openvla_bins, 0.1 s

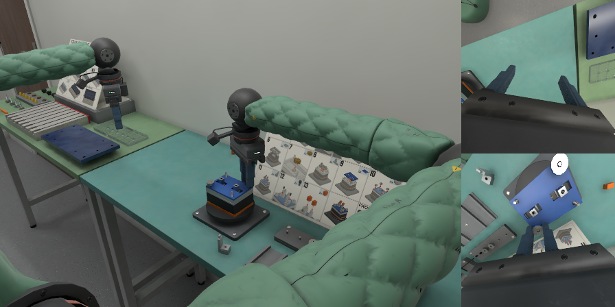R 45 71 983, 5 89 46, -40 -40 82, 19. L -356 -108 1169, 5 89 46, -29 -43 86, 88. Camera 1487, -5 -89 -46

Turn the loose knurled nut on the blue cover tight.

128 128 128 130 165 147 1 128 128 128 128 128 128 204
